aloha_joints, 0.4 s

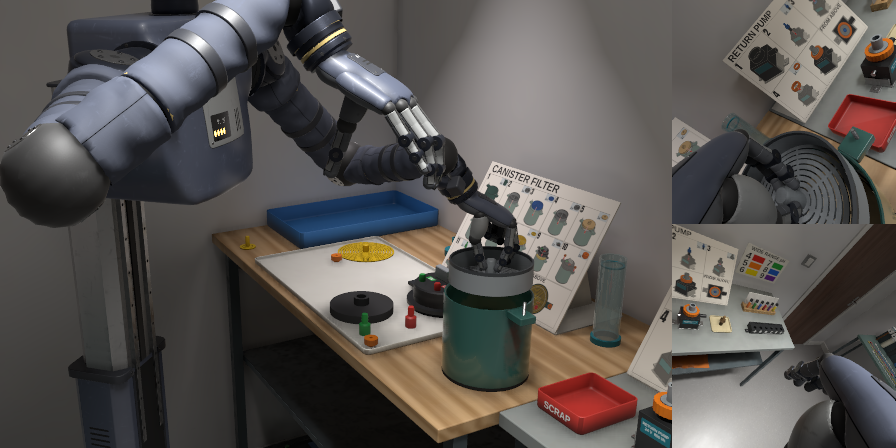R joints 75 68 -43 129 -105 99 -127, 448 -278 1361, 0 0 -100, 100 0 0, 96, tips 15 -12 123, 21 106 124, 4 106 125, -13 107 122, -28 104 102. L joints 23 40 -35 115 15 -88 58, 517 250 1067, -1 0 -100, -95 -32 0, 11, tips 16 -32 125, 24 -55 125, 6 -60 125, -10 -42 56, -22 -42 51. Torso joints 923. Base. Camera 667 -1116 1578, -29 91 -31, 95 31 -1
[0.398, 0.697, -0.606, 2.000, 0.266, -1.530, 1.018, 0.11, 0.016, -0.032, 0.125, 0.024, -0.055, 0.125, 0.006, -0.060, 0.125, -0.010, -0.042, 0.056, -0.022, -0.042, 0.051, 1.305, 1.182, -0.749, 2.254, -1.840, 1.722, -2.225, 1.00, 0.015, -0.012, 0.123, 0.021, 0.106, 0.124, 0.004, 0.106, 0.125, -0.013, 0.107, 0.122, -0.028, 0.104, 0.102, 0.923, 0.000, 0.000, 0.000]

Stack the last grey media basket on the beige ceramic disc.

[0.371, 0.684, -0.622, 1.973, 0.230, -1.491, 1.030, 0.00, 0.017, -0.044, 0.121, 0.023, -0.051, 0.124, 0.006, -0.053, 0.123, -0.011, -0.042, 0.056, -0.021, -0.042, 0.051, 1.305, 1.183, -0.749, 2.254, -1.840, 1.721, -2.226, 1.00, 0.015, -0.012, 0.123, 0.021, 0.106, 0.124, 0.004, 0.106, 0.125, -0.013, 0.107, 0.122, -0.028, 0.104, 0.102, 0.923, 0.000, 0.000, 0.000]
